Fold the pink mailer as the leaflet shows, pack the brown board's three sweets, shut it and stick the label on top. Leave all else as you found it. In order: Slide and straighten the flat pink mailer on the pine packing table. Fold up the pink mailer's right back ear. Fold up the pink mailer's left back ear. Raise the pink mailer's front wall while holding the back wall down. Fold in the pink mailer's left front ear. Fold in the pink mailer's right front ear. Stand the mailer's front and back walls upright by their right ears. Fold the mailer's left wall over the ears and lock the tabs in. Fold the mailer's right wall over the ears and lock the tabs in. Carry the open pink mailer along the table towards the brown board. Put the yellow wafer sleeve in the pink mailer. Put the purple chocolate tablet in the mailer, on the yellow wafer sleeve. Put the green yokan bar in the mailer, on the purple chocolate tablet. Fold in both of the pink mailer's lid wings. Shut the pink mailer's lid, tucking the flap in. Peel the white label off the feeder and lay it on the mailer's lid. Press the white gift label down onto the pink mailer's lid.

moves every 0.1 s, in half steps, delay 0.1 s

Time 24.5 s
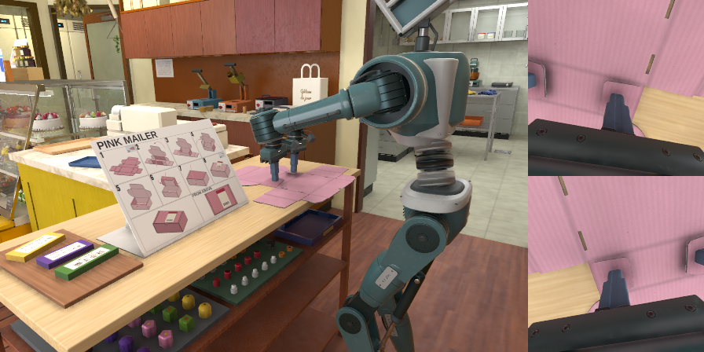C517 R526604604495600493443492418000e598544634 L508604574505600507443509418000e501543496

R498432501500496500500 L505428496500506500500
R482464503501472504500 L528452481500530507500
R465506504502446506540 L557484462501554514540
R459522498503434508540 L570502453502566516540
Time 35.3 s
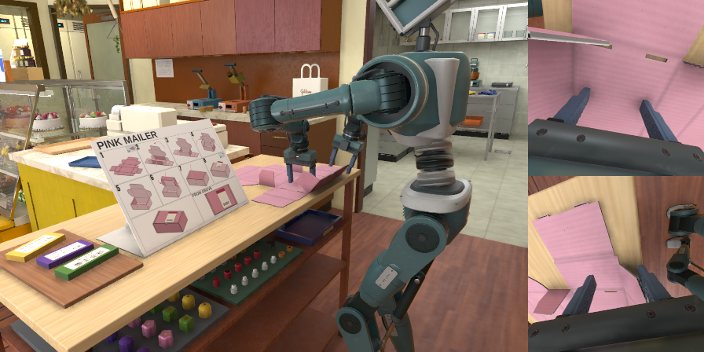C517 R571604600473596506579526445066e639539648 L532608569508599510418500557080e499535497

hold
hold
R479496508500500500484
R459490516
R447486520
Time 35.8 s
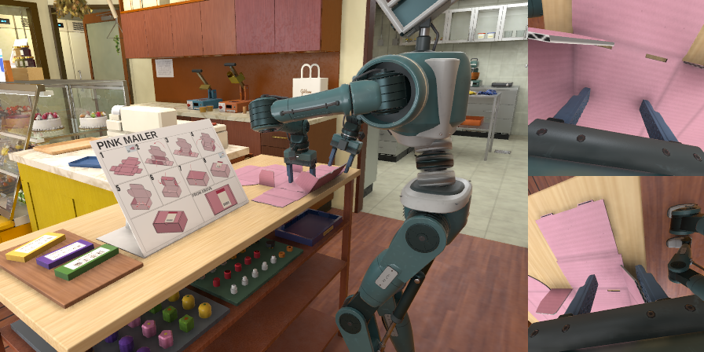C517 R568603601473596507579526445057e638539648 L532608569508599510418500557080e499535497

R443484518
R440480503
R438478484
R448486464498500497500
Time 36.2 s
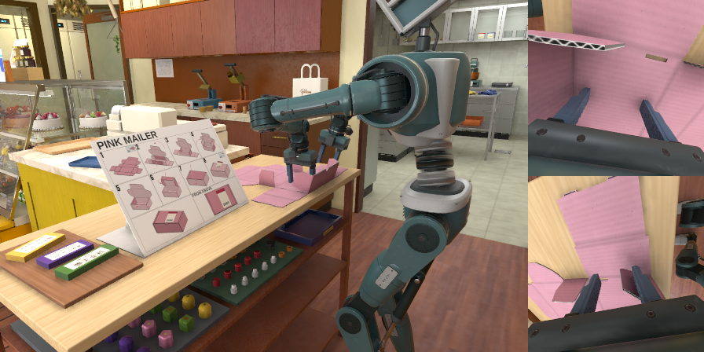C517 R556599602473596506579526445051e629538647 L532608569508599510418500557080e499535497

R460492453496500495500
R478502447495500494500
R491508444494500492500e452508483
R504512452495500494500e466508485
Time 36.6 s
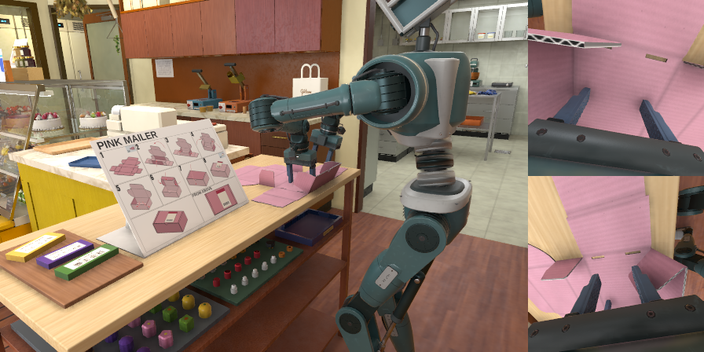C517 R549597592477597504580521444050e615540643 L532608569508599510418500557080e499535497

R511514462496500495500e480508490
R511514474495500496500e492510493
R509512486
hold
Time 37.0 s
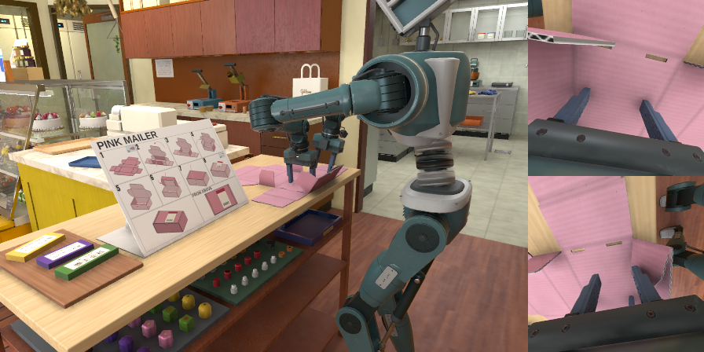C517 R551600584480598501581517443050e610542641 L532608569508599510418500557080e499535497

R497504502499500498500
R474506519498500491500
R449508536496500485540
R438508547495500484540
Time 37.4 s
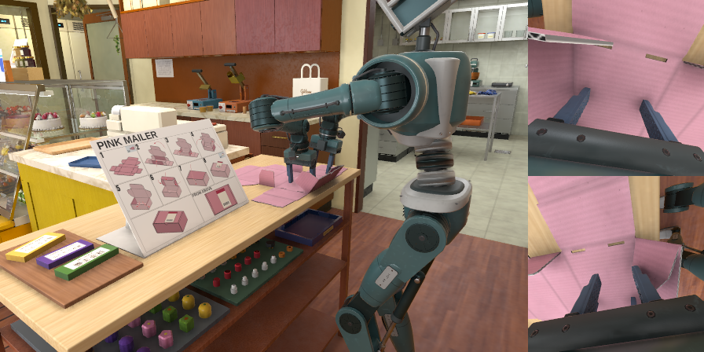C517 R548601586484599500581513443051e609542640 L532608569508599510418500557080e499535497

R436506548495500484540
R440502547496500485540
R440498550496500485537
R442498553495500484500
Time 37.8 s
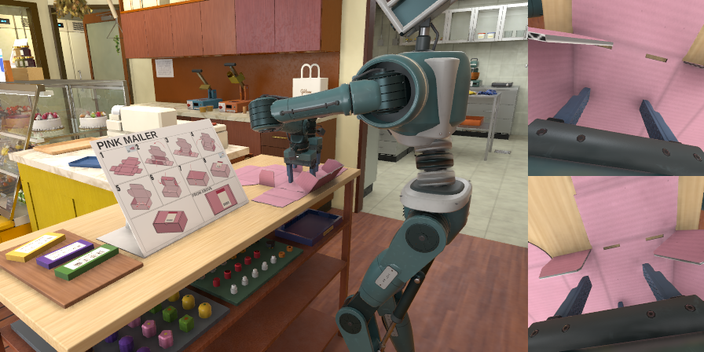C517 R535601596497600496582501443087e602541637 L532608569508599510418500557080e499535497

R454500555495500484500
R487502560496500485500
R516502561498500487500
R517502540498500491500
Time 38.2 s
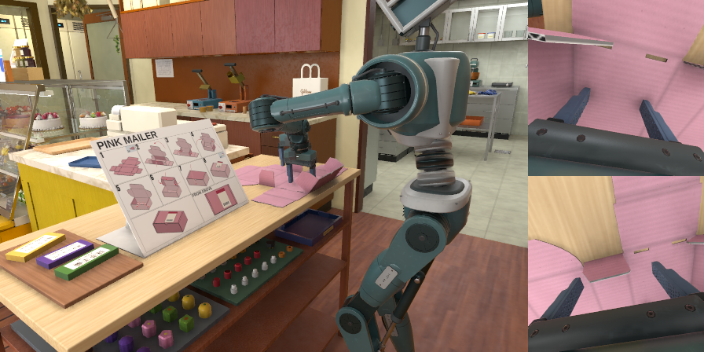C517 R530601608509599493582489444110e595539633 L532608569508599510418500557080e499535497

R505502514
R500502503
hold
R500500500
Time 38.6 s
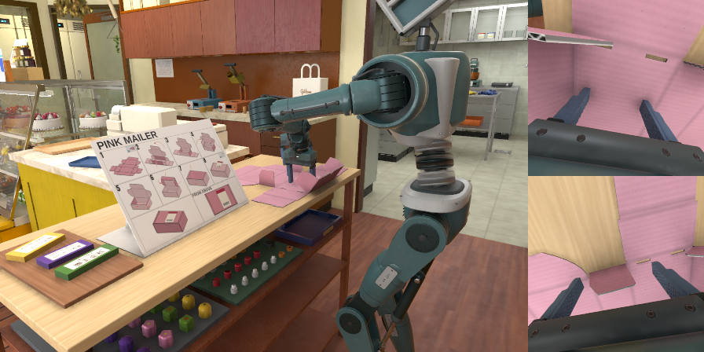C517 R531601611511599492581486444110e597539634 L532608569508599510418500557080e499535497

R511492492
R522484483
R524476485499500498500e512484513
R522472486496500495500
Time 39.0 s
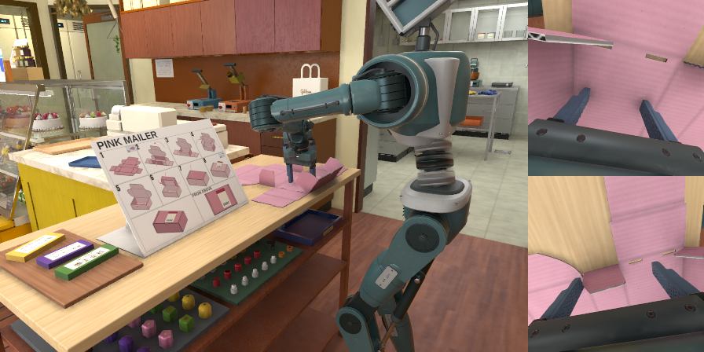C517 R534598609511599493581487443110e599538636 L532608569508599510418500557080e499535497

R527470482493500490500
R533468478492500489500
R540474473
R544484469
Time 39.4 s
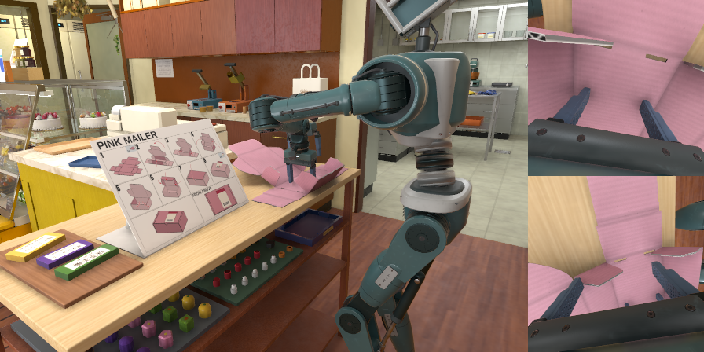C517 R540590606514598490581482444110e601535638 L532608569508599510418500558080e499535497

R548496467
R548504467499498496500
R546514468
R544522472498500497500
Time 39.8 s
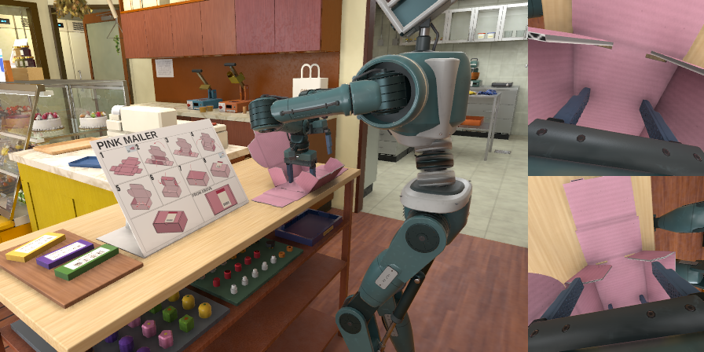C517 R549588599514599491581484444110e605534641 L532608569508599510418500558080e499535497

R532530483504500505500
R516534495510500513470
R496528511508500511500e511502504
R478522521505502506460
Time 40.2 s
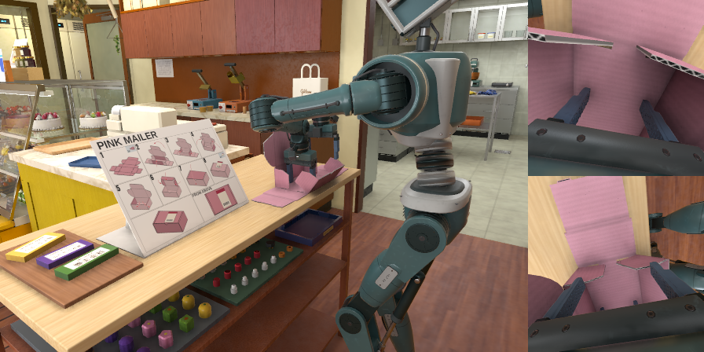C517 R553590596505600497582494444101e610536642 L532608569508599511418500558080e499535497

R479526518504500505466
R488530511502500503469
R496530505
R500530503500502497500 L500522500500498500460
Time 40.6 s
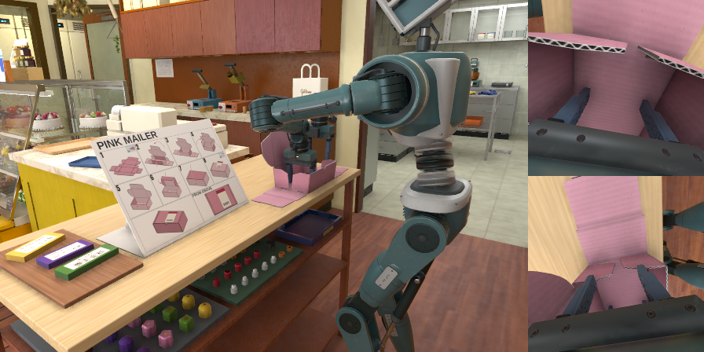C517 R550591599499600500582501443061e610535643 L532608569508599511418500558080e499535497

R500528503 L500506500500498500460
R501528504 L497484500503500500460e496484495
R501528504498500497500 L490444500503500500460
L484410499500498500460
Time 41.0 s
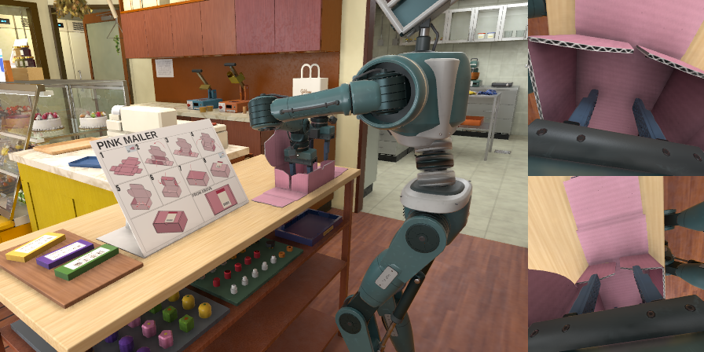C517 R550592599499600501582502443053e610535643 L532605569508599511418500558052e499534496

L477404492499488498460
L470412480497474500462
L458438454494454499500
L451470432493440498500e490474423
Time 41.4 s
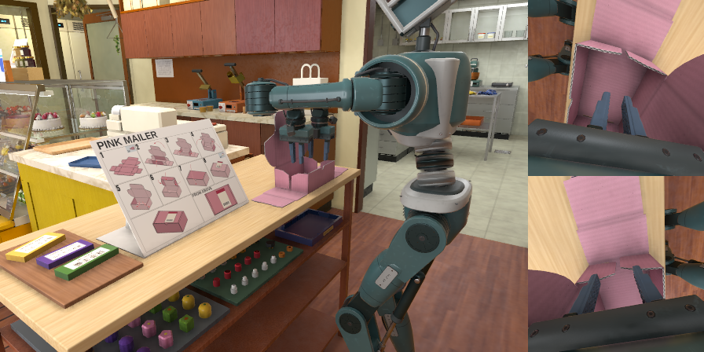C517 R550592599498600500582502443053e610535643 L527585565506599511411500546016e497524491

L448492417493432498500e496484411
L445502414493430498500e503492408
L445512416493432498500
L445520416492432499500
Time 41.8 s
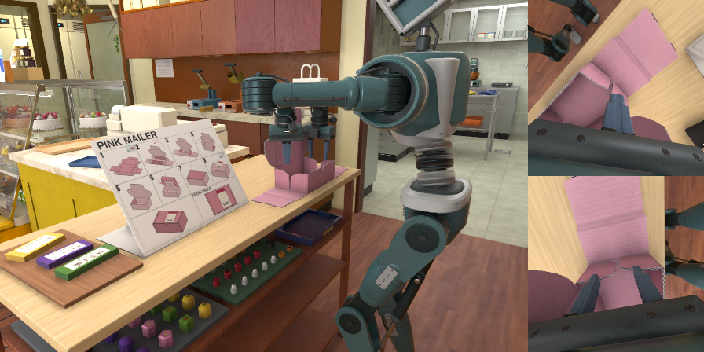C517 R550592599498600501582502443053e611535643 L516583547502600509400503496000e496520472

L446534421492430499500
L448546427493432498500
L447554430493432498500
L450560433492434499500
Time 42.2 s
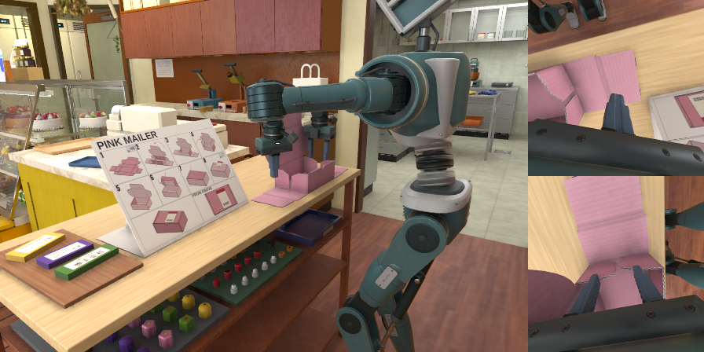C517 R550592599498600501582502443053e610535643 L505591529500600504416503447000e499523455

L459570446492442499500e513516470
L468574461494456499500e508518484
L482550479497476500500e504512492
Le500500497
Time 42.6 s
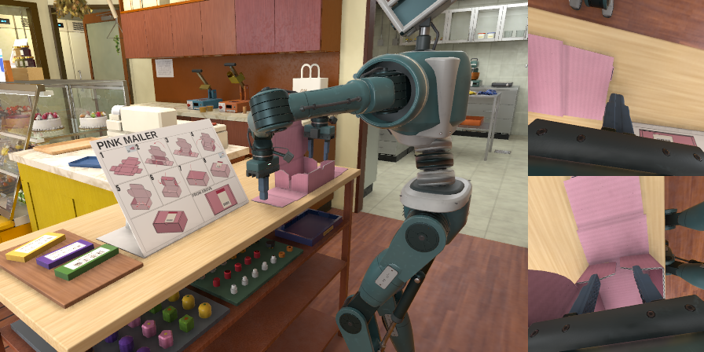C517 R550592599498600501582502443053e611535643 L497605518501600500442500418000e502527448

hold
hold
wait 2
L498502504
L498504504500500500500
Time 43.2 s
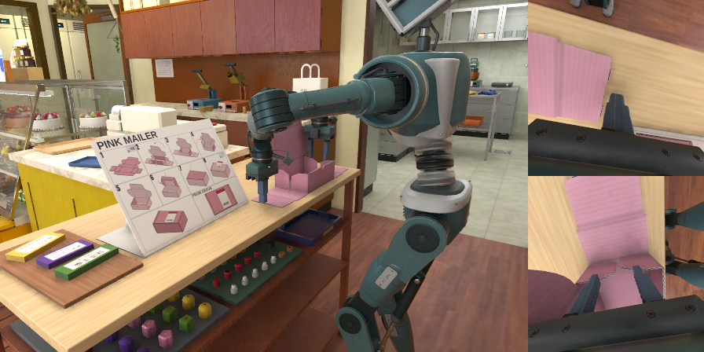C517 R550592599498600501582502443053e610535643 L497606518500600500443500418000e503527447

L498504504
hold
hold
hold
L499510506
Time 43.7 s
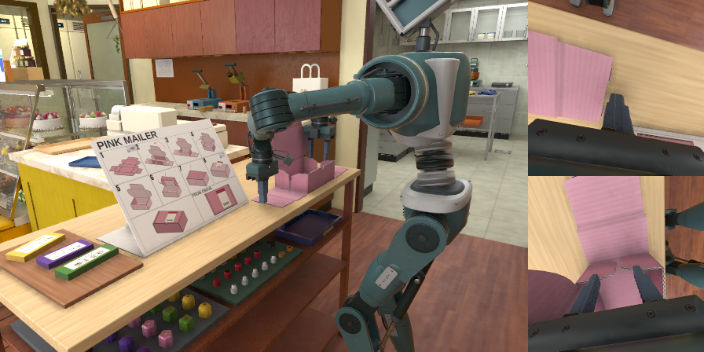C517 R550592599498600501582502443053e610535643 L497606518500600500443500418000e502527448

L499520508500502500500
L499524508
L502520509
L508510514
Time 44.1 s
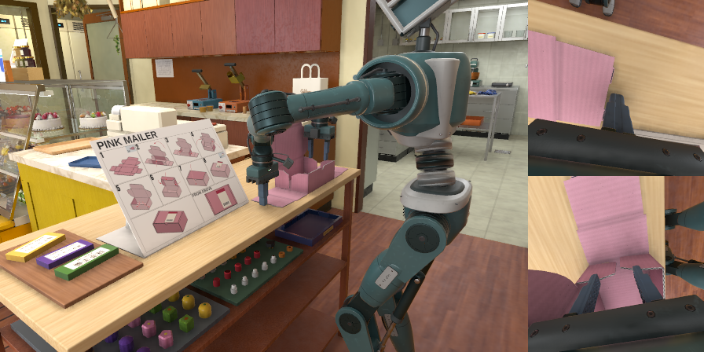C517 R550592599498600501582502443053e610535643 L497609519500600500442500418000e502528449

L512502519
L512490519
L509474518503500498500
L511456522514500489500
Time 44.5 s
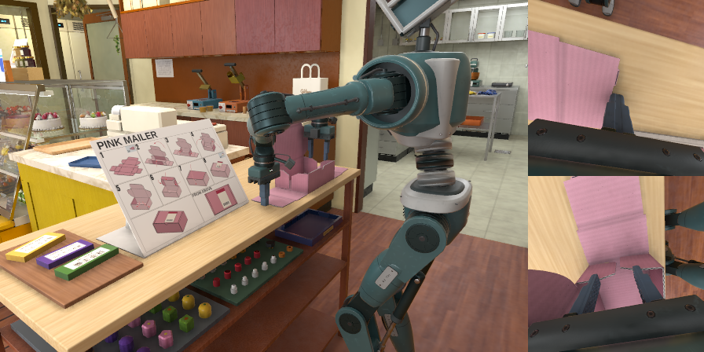C517 R550592599498600501582502443053e610535643 L498609520499600499443499418000e501528451

L511446522527500480500
L519434528544502469500
L520432533551502464500
L512456523535500476500
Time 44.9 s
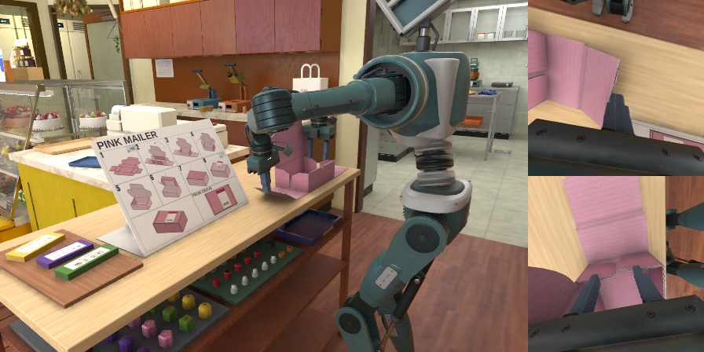C517 R549592599498600501582502443053e610535643 L501597524513598517444521420000e505526443

L504484512
hold
hold
L513478520524500482510
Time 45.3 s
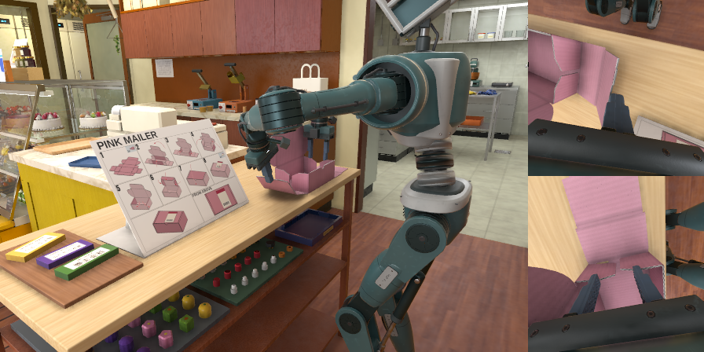C517 R549592599498600501582502443053e610535643 L503591527522592532447539424000e507526438

L524456539545500466524
L528456544546500468500
L529470548535500476531
L530498547518500487500
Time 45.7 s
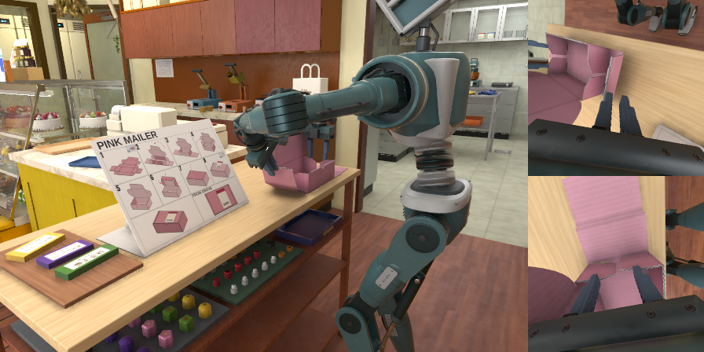C517 R549592599498600501582502443053e610535643 L507584533537576553456564437017e510527435

L530526547506500495528e483510528
L532538549
L533536550500500500524
L533532548
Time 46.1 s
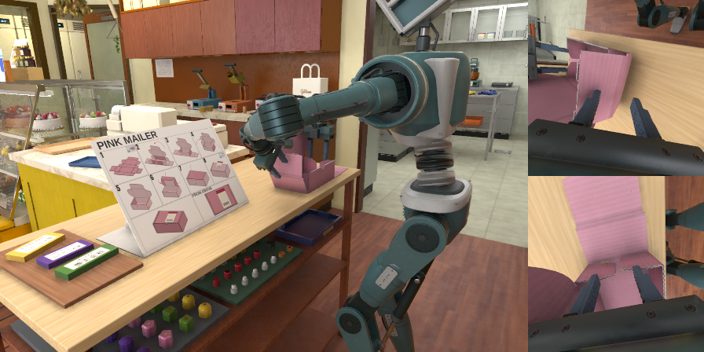C517 R549592599498600501582502443053e610535643 L514587543542569559460572444053e507529440

L532528546496500501504
L530518547487500510500
L529510548479500516495e470478573
L523514538473500518500e472474579
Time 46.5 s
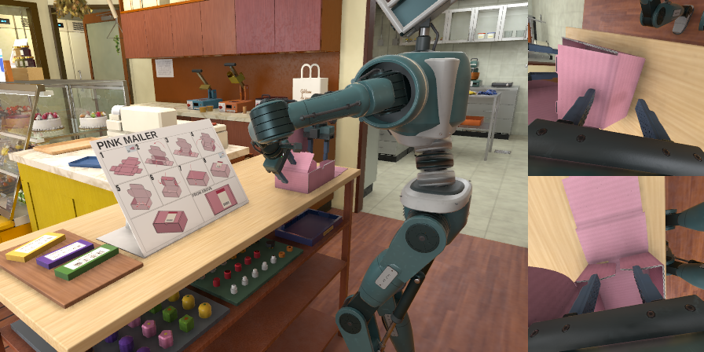C517 R549592599499600501582502443053e610535643 L521592553540572556458569441066e502532450

L513524520468500521493
R503528500 L502530506467500522500
L496530501465500524493
L494530499465500526500
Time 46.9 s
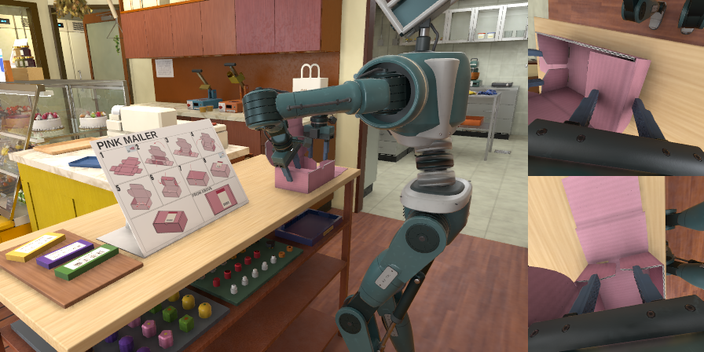C517 R549592599498600500582502443053e610535643 L525596558528588539450548428055e497527466

L494528499466500525494
L495526496467500522500
L495524496468500521494
L495518496473500518500e505486564
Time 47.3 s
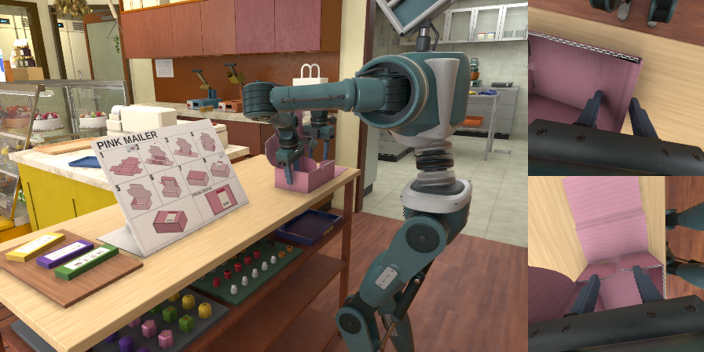C517 R549592599498600500582502443053e610535643 L524602557511598515443519420043e496524482

L492514496480500513489
L492506496489500508500
L492500493497500502477
L490496490
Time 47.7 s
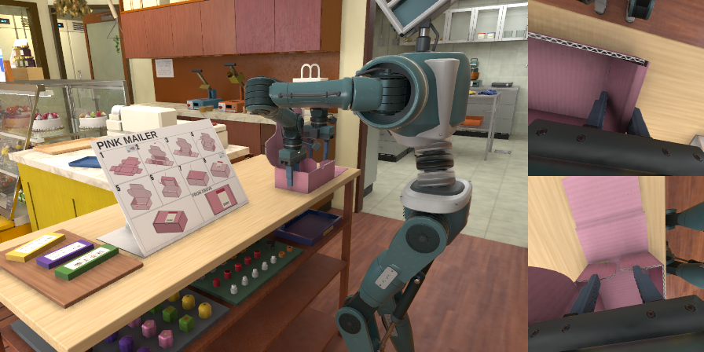C517 R549592599498600500582502443053e610535643 L523604556501600500443500418027e497522491

L486494485498500501500
L491494492
L496492498
L496496498
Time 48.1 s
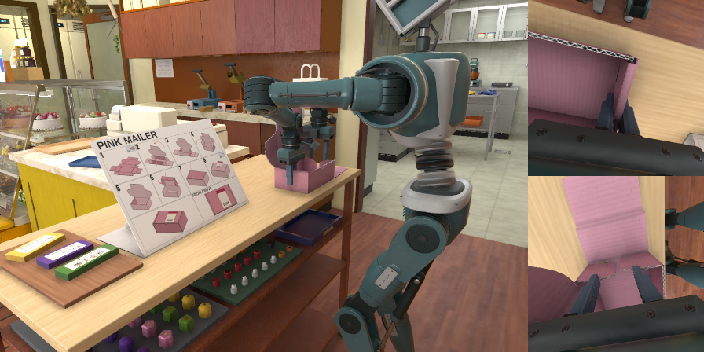C517 R549592599498600500582502443053e610535643 L522603554500600500443500418009e496521489

L496504498
L496520498502502499504
L496534498
L496546498
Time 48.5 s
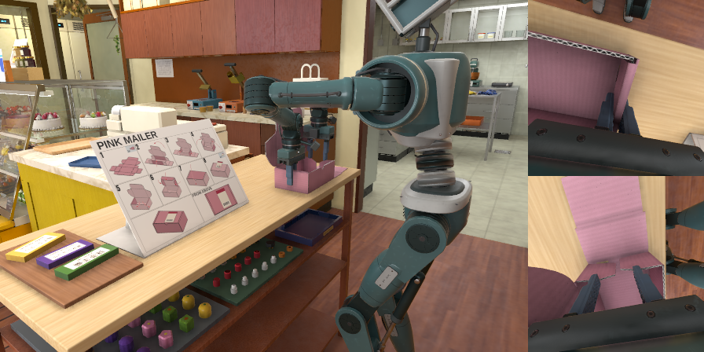C517 R549592599498600500582502443053e610535643 L522603554501600500443500418009e496522489

L496552498
L498548497
L498538497
L499524496496502501500
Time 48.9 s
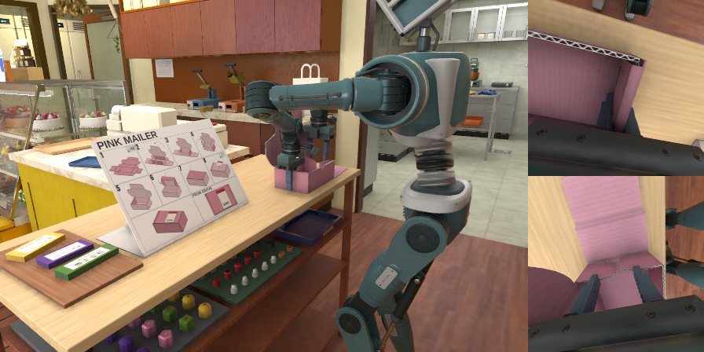C517 R549592599498600500582502443053e610535643 L521608554500600501443500418010e496525490

L499512496494502502500
hold
L499510496
hold
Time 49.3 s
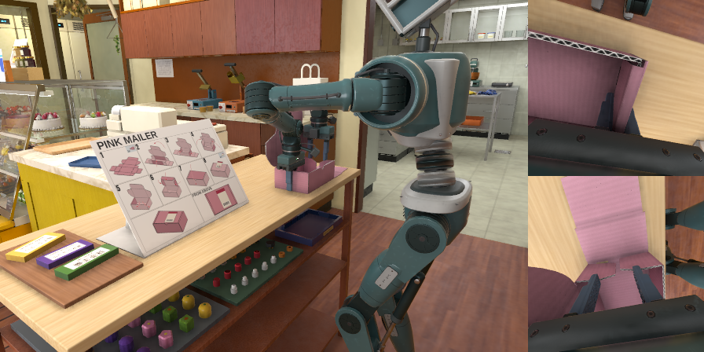C517 R549592599498600500582501443053e610535643 L521609555499600500443499418009e496525490

hold
R502494503499500496506
R502464509499506496460
R513460528502530499460
R534478549502556499460
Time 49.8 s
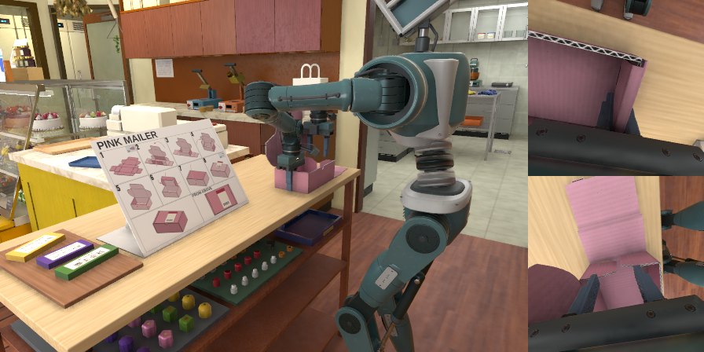C517 R550587600500600500580500440051e610534643 L521609554499600500443499418009e496525490

R547496562500568500460
R547506562500568500462e572492519
R543516560500568500500
R542528559500570500500
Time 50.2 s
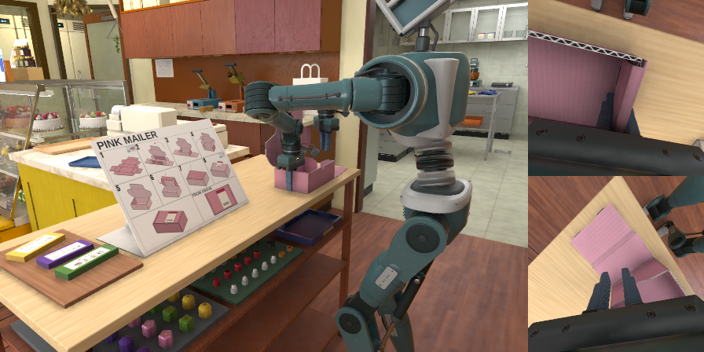C517 R560586613500600500541500409015e624532647 L521609554499600500443499418009e496525490

R540538557500568500500
R538540557500568500500
R538542557502570499500
R537544552502568499500
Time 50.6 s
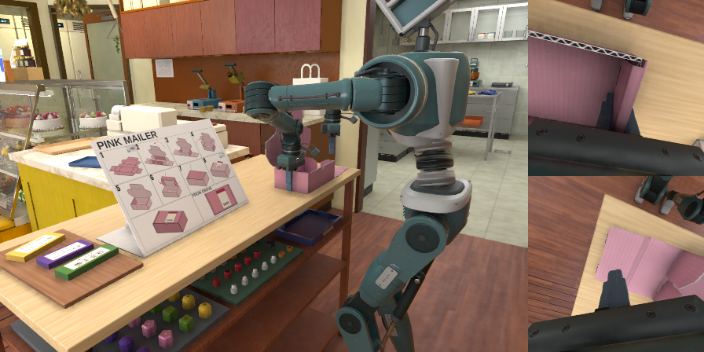C517 R569594626500600500489500401000e638534649 L521609554499600500443499418009e496524490

R528554541500568500500
R518560527500564500500e519514496
R510542513500540500500e506506498
R501514504500514500500
